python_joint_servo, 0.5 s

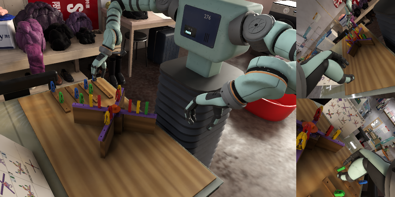R joints 33 79 -60 127 46 -58 80, 389 -281 171, 0 -1 -100, 98 18 0, 15, tips 12 20 104, 13 59 105, 6 36 62. L joints 38 87 -33 103 142 -78 -28, 417 336 341, 0 -1 -100, -34 94 -1, 31, tips 12 -18 104, 18 -61 105, 4 -62 105. Torso joints 359. Base. Camera 831 577 703, -56 -62 -55, -78 62 9
right.servo_j([0.574, 1.387, -1.040, 2.215, 0.799, -1.016, 1.403])
right.gripper.move(0.015)
right.move_thumb(0.012, 0.020, 0.104)
right.move_index(0.013, 0.059, 0.105)
right.move_middle(0.006, 0.036, 0.062)
left.servo_j([0.667, 1.521, -0.569, 1.792, 2.472, -1.370, -0.497])
left.gripper.move(0.031)
left.move_thumb(0.012, -0.018, 0.104)
left.move_index(0.018, -0.061, 0.105)
left.move_middle(0.004, -0.062, 0.105)
torso.move(0.359)
base.move(0.000, 0.000, 0.000)

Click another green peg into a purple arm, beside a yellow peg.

right.servo_j([0.428, 1.428, -1.049, 1.993, 0.606, -0.769, 1.465])
right.move_index(0.013, 0.058, 0.105)
left.servo_j([0.668, 1.520, -0.570, 1.791, 2.471, -1.370, -0.496])
left.move_index(0.018, -0.060, 0.105)
